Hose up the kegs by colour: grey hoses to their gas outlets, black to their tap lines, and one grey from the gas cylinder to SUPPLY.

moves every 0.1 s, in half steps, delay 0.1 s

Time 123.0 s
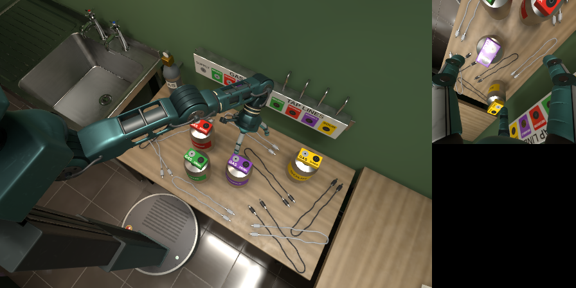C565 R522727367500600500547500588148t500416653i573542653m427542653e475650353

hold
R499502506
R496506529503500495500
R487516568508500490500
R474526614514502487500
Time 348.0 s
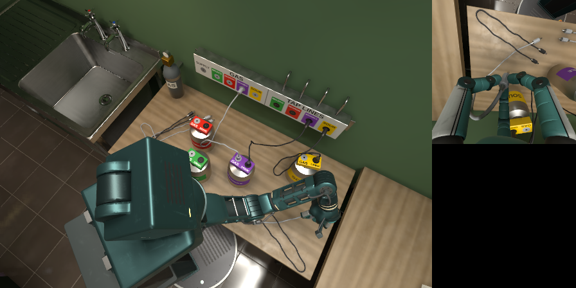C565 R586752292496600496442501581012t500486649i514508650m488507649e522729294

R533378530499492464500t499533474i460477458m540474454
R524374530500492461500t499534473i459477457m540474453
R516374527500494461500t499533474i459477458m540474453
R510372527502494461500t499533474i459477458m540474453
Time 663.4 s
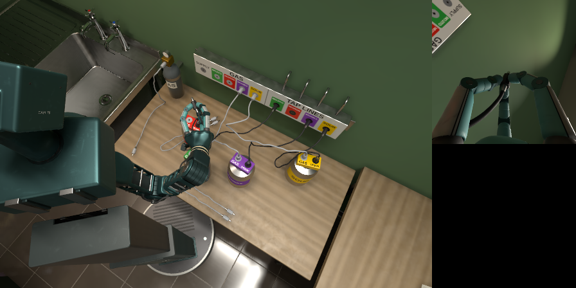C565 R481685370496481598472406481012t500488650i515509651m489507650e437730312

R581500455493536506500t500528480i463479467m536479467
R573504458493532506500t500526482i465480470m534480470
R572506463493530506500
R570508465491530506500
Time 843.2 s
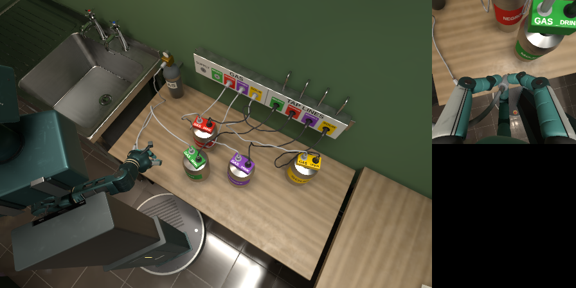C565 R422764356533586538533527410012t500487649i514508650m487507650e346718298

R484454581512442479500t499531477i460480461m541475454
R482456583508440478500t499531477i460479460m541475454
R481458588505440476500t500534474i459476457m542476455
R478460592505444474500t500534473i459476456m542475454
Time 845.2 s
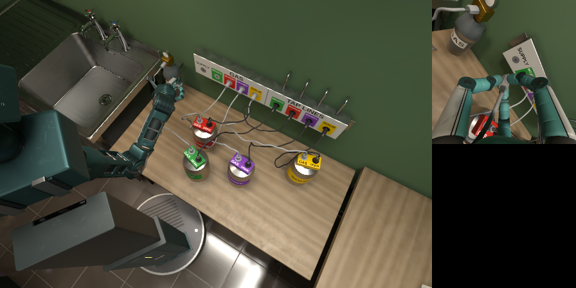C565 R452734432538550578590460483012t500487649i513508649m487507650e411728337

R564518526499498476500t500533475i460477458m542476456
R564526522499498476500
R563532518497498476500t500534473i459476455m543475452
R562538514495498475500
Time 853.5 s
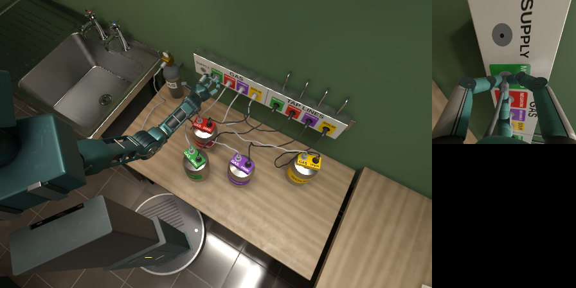C565 R490749452557518580555419479011t500487649i512507648m487507649e426716353

R526502546
R526502546
R523502540500500500500
hold
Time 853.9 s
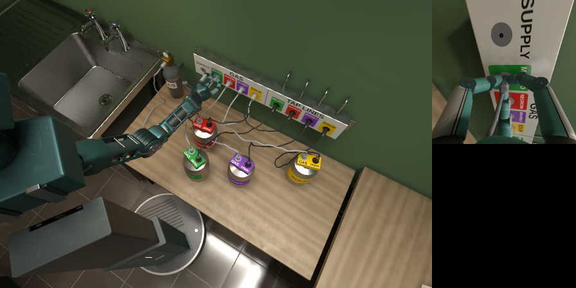C565 R491749453557517580555419479011t500487649i512507648m487507649e427714355

hold
hold
R514500528
R508500517
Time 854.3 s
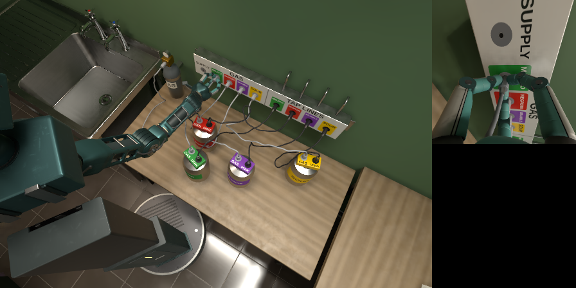C565 R491749453557517580555419479011t500487649i512507648m487507649e427714354

R502500510
R497498505
R496498499
R493500497
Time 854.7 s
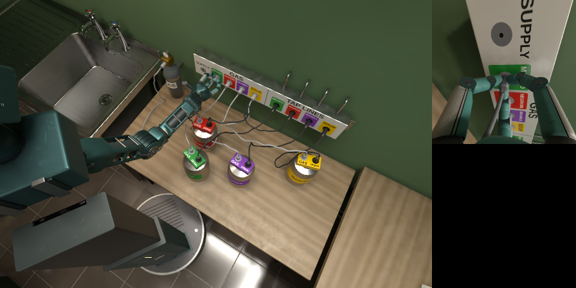C565 R490749453557517580555419479011t500487649i512507648m487507650e425717352

hold
hold
hold
R496500501t500520488i476486482m527484480
R499500504t500501500i499500500m501500500
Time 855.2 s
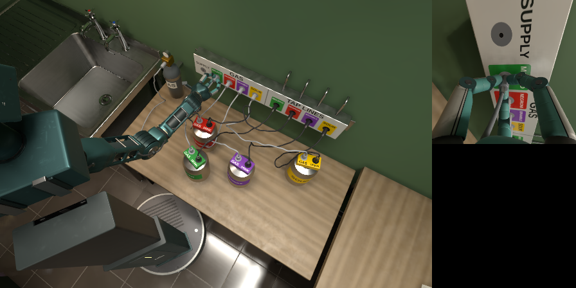C565 R490749452557517580555419479012t500487649i512507648m487508650e425717352

Rt500499500i501500500m500500501
R499500504t500499500m499500500
Rt500499499i501501500m500500499
R498500500t500498499i502501500m500500499
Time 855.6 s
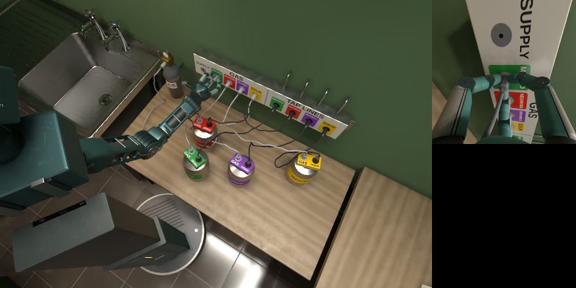C565 R490749453557518580555419479017t500485650i514508649m484509651e425717352

R492500489t500492501i507504502m495503500
R483496479t500491503i508505503m493504501
R480492471t500493502m493504501
R477484470t500496501m496502501
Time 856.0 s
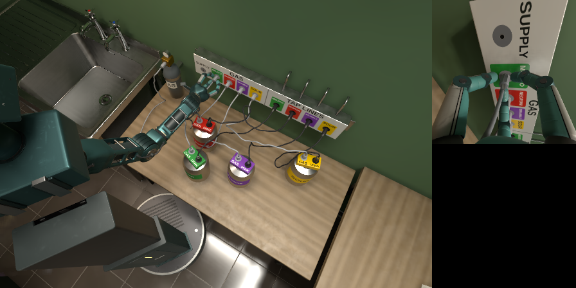C565 R488749450557518580555419479031t500476651i521512651m479512652e423719350

R475472468t500497501i502501501
R473460469
R476448470
R483436475
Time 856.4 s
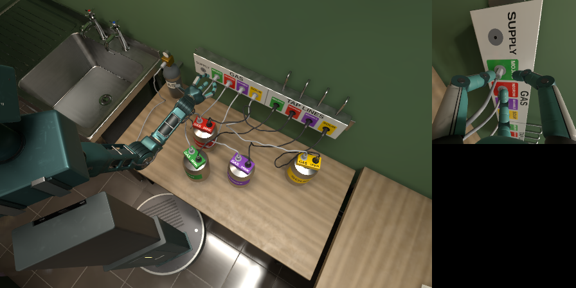C565 R483742444557518580555419479037t500473653i523513652m476514652e418723344

R491424477
R496418478
R498428482
R500446488
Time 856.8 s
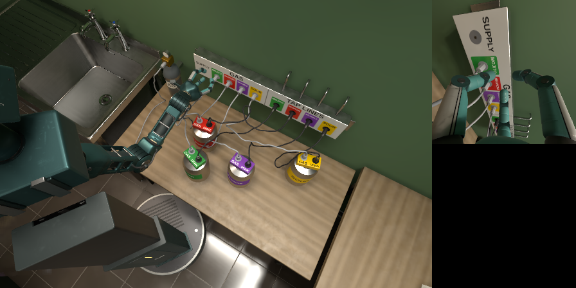C565 R481725438557518580555419479038t500473653i523513652m476514652e417724342

R499472496
R500490500
hold
hold
R482510493494490493500t500505500i496498500m504498500
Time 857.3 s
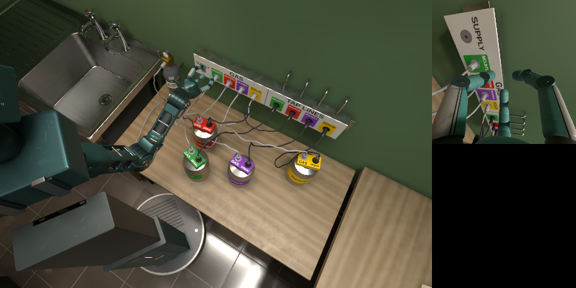C565 R481722438557518580555419479038t500473653i523513652m476514652e418724342

R460520486487476484500
R437532474477462476500t500505500i496498500m504498500
R420538469472450471500t500504498i496498498m504498498
R409546466467442468500t500513494i484491492m516491492
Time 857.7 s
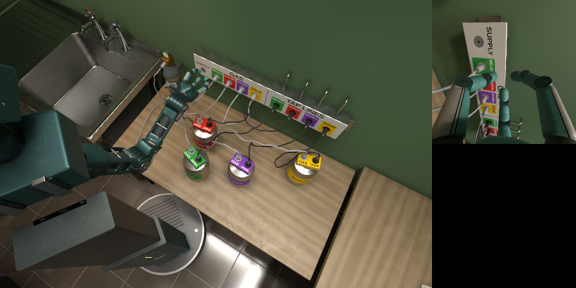C565 R474725435547520586548413494029t500478653i520511652m480512652e416726339

R407548466466438466500t500502499i498499499m502499499
R409550466466438466500t500507497i491495496m509495496
R411550465466436466500t500493503i508504504m493504504
R413550465468434466500i507504504
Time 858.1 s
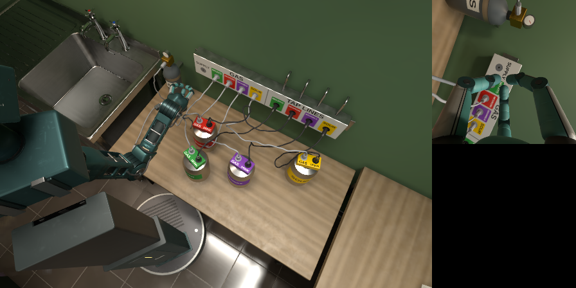C565 R454735428514534593521407530012t500485649i512507649m488507649e411728335

R415552464469434468500t500493503m493504504
R417552466471434467500
R420554468471434469500
R422556467471432469500
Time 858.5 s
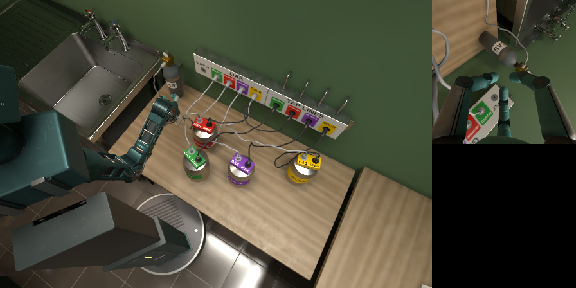C565 R436746420483553583480416550025t500479652i518510652m482510652e407729333

R424556467472430471500
R424554467472430471500
R424552467472430473500
R423550465470432473500
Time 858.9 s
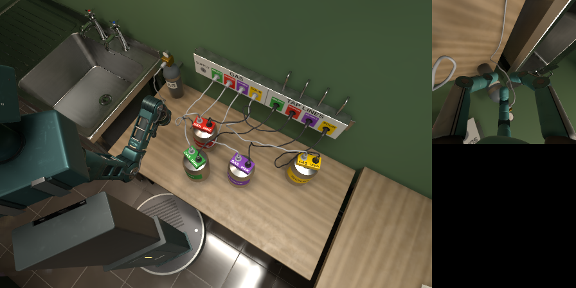C565 R417760411461576552435437543026t500479652i518511653m482511652e402730334

R425550464470432473500
R424550467468432476500
R424548467467432476500
R424544467465434477500
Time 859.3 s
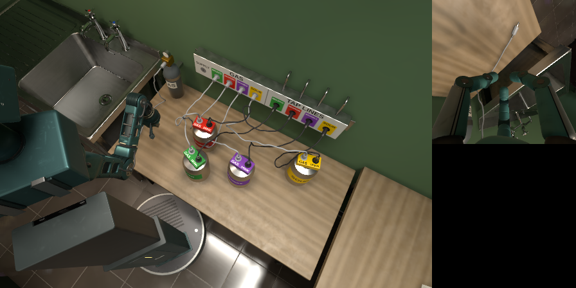C565 R404769404459589519413456520026t500479652i518511653m482511652e398730336

R425542464462436475500
R427540464463440477500
R432536467465446479500
R446528474472458483500
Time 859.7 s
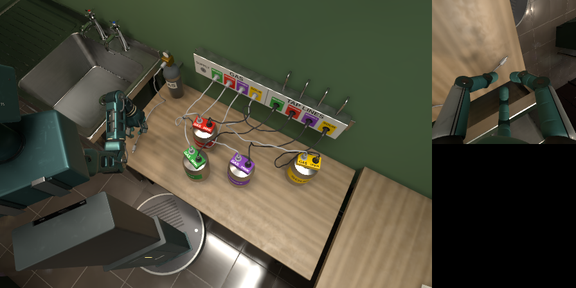C565 R389778395476595478405473487026t500479652i518511653m482511652e391729341

R462518483481472488500
R482508490491486494500
hold
hold
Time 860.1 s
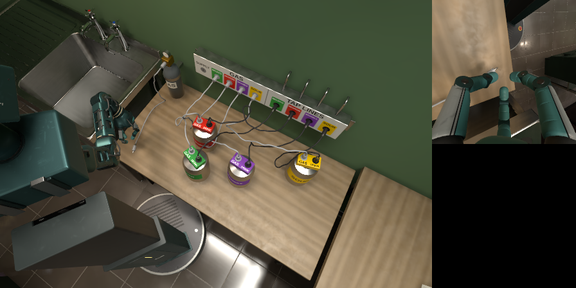C565 R381783391493592460407479469026t500479652i518511653m482511652e385727344

hold
B501500500
B509500500
B522500499
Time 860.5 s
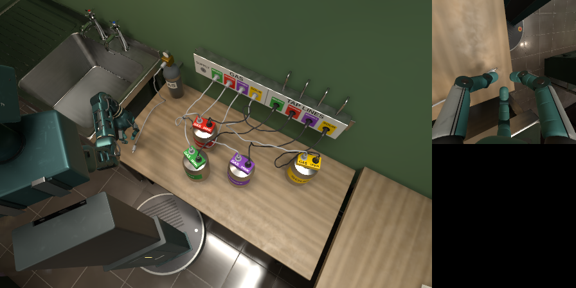C565 R381783391493592461407479469026t500479652i518511653m482511652e385727344

B532500495
B532499488
B520499488
hold
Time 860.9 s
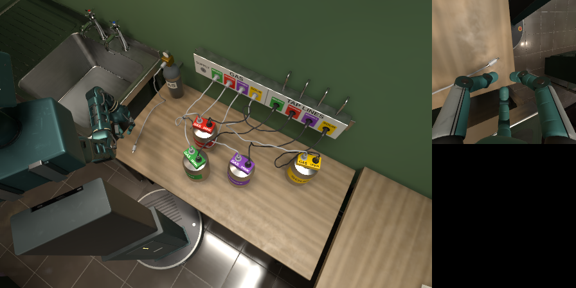C565 R374783402493592460408479468026t500479652i518511653m482511652e379727355

hold
hold
hold
hold
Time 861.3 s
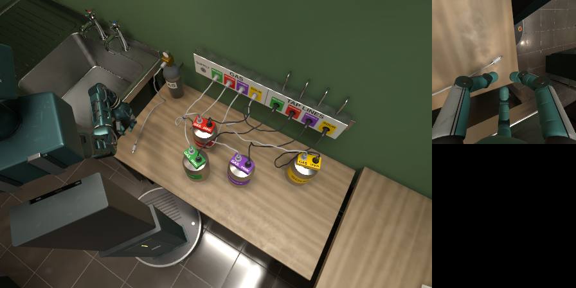C565 R377782401492592461407479469026t500479652i518511653m482511652e380727355

R494506511
hold
hold
R503496493500500500500
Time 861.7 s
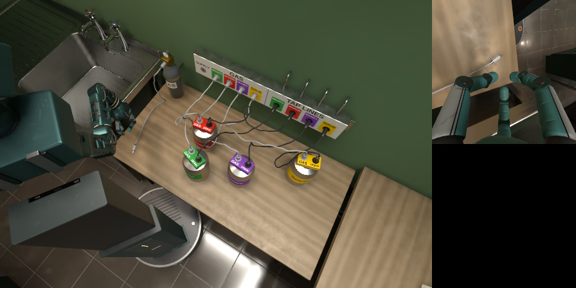C565 R375783403493591460407479469026t500479652i518511653m482511652e380727355

R501498496
R498502502500500500500
R499514504e500512500
R500528502e500528500
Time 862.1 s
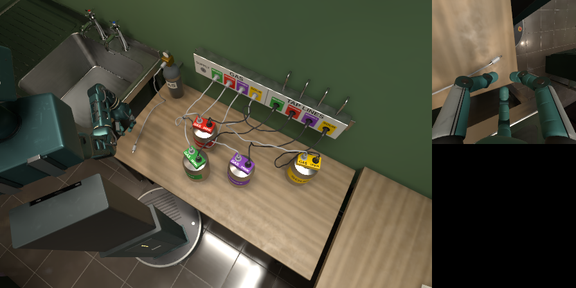C565 R376783402493592461407479469026t500479652i518511653m482511652e380727355

R502542498e500542498
R502552498e500546500
R500556498e500546500
R498550500e500544500
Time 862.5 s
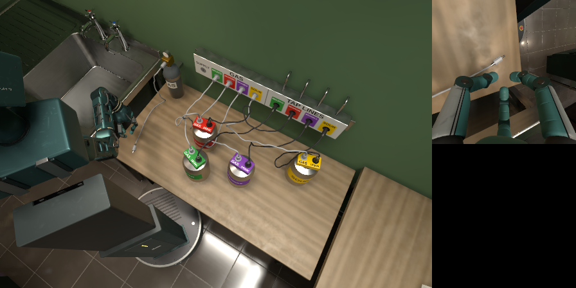C565 R376791402492592460407479469026t500479652i518511653m482511652e380734355

R498542502e500544500
R500542502e500544500
R500542500e500544500
R500538500e500544500
